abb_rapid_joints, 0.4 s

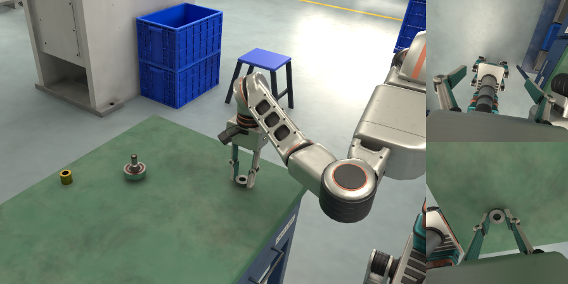R joints 72 -3 90 127 62 125 14, 248 -599 25, 0 0 -100, 0 -100 0, 39. L joints 115 9 -83 95 -106 121 -132, 419 -15 302, 0 0 -100, 0 -100 0, 144. Torso joints 297. Camera 1029 -204 718, -70 -45 -56, -56 83 5
T_ROB_R: MoveAbsJ [72.1,-2.8,89.9,126.7,61.9,125.3,13.6], vmax, fine, tool0;
T_ROB_R: g_MoveTo 38.9;
T_ROB_L: MoveAbsJ [115.2,9.1,-83.3,94.9,-106.4,121.0,-132.4], vmax, fine, tool0;
T_ROB_L: g_MoveTo 144.0;
Set_torso [297.2];

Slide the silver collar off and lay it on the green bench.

T_ROB_R: MoveAbsJ [72.2,-3.1,90.6,126.7,63.2,124.1,14.4], vmax, fine, tool0;
T_ROB_R: g_MoveTo 66.2;
